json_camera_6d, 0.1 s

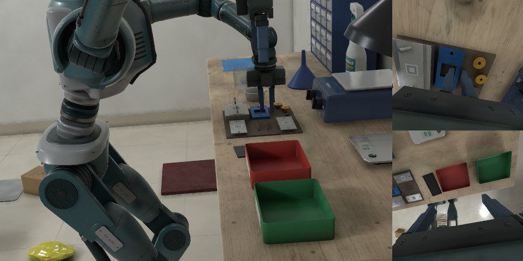R 134 -169 1175, 8 94 34, 0 34 -94, 110. L 212 -69 1671, 8 94 34, 100 -7 -6, 17. Base. Camera 549, -8 -94 -34
{"right": {"position": [0.134, -0.169, 1.175], "rotation": [0.997, -0.076, -0.024, 0.004, 0.344, -0.939], "gripper": 0.110}, "left": {"position": [0.212, -0.069, 1.671], "rotation": [0.034, -0.347, 0.937, 0.996, -0.067, -0.061], "gripper": 0.017}, "base": [0.000, 0.000, 0.000]}

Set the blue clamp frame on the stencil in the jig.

{"right": {"position": [0.135, -0.169, 1.175], "rotation": [0.997, -0.077, -0.024, 0.004, 0.344, -0.939], "gripper": 0.110}, "left": {"position": [0.212, -0.064, 1.672], "rotation": [0.034, -0.347, 0.937, 0.996, -0.067, -0.061], "gripper": 0.017}, "base": [0.000, 0.000, 0.000]}
